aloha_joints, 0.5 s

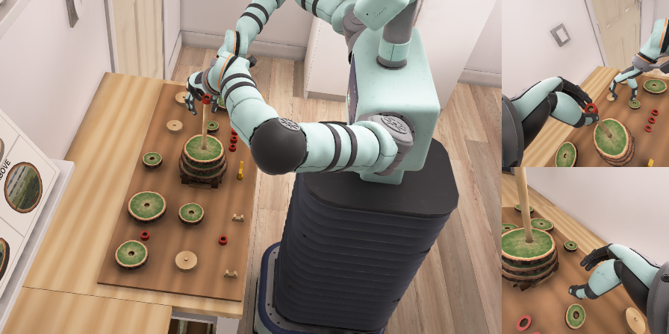R joints 76 69 -80 119 67 -42 84, 474 -105 125, -12 39 -91, 95 31 0, 41, tips 13 13 104, 20 66 105, 5 67 105. L joints 114 66 -93 121 95 -46 82, 455 31 283, -13 -32 -94, -90 43 -2, 18, tips 13 -23 105, 18 -55 105, 4 -54 105. Torso joints 242. Base. Camera 347 1019 1083, -2 -69 -72, -99 -8 10
[1.997, 1.144, -1.623, 2.105, 1.665, -0.800, 1.437, 0.23, 0.013, -0.023, 0.105, 0.018, -0.055, 0.105, 0.004, -0.054, 0.105, 1.319, 1.198, -1.395, 2.081, 1.166, -0.730, 1.473, 0.51, 0.013, 0.013, 0.104, 0.020, 0.066, 0.105, 0.005, 0.067, 0.105, 0.242, 0.000, 0.000, 0.000]

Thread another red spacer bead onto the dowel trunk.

[1.831, 1.089, -1.648, 2.128, 1.355, -0.749, 1.584, 0.19, 0.013, -0.025, 0.104, 0.018, -0.053, 0.105, 0.004, -0.053, 0.105, 1.319, 1.198, -1.395, 2.081, 1.167, -0.729, 1.473, 0.51, 0.013, 0.012, 0.104, 0.020, 0.066, 0.105, 0.005, 0.067, 0.105, 0.242, 0.000, 0.000, 0.000]
